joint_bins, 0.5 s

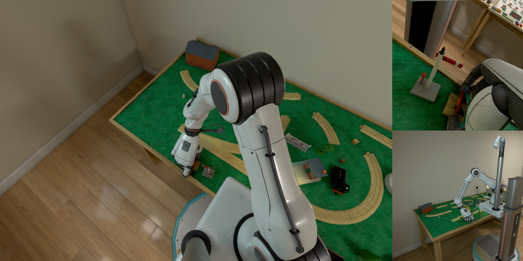R joints -59 46 109 -133 -68 51, 189 345 744, 2 -14 -99, -99 -13 0, 27, tips 24 32 155, 24 99 157, 9 62 90, -14 58 81, -31 59 73. Torso joints 550. Base. Head 35 63. Camera -8 195 1596, 37 26 -89, 58 -82 0

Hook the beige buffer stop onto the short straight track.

128 113 133 129 117 137 24 128 128 128 128 128 128 128 130 128 127 129 128 128 128 128 128 128 128 128 128 128
